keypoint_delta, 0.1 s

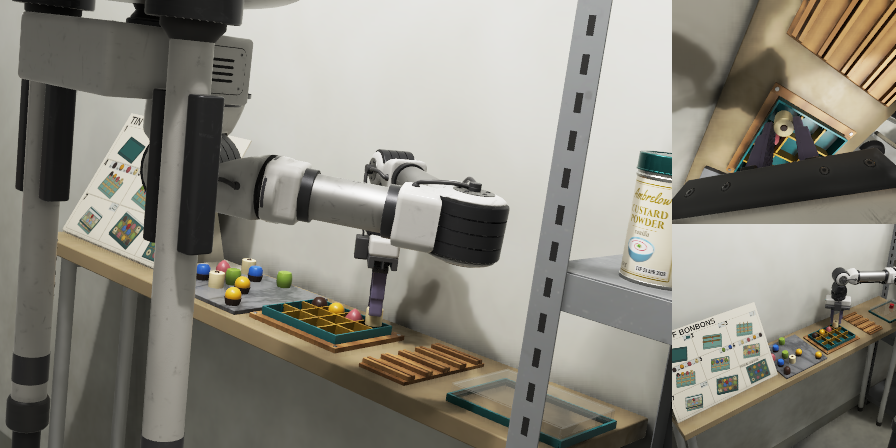R 112 387 1501, 0 100 0, -1 0 -100, 26. Camera 440, 2 17 99, 99 -12 0

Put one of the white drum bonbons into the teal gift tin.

R500512500500500496500500505
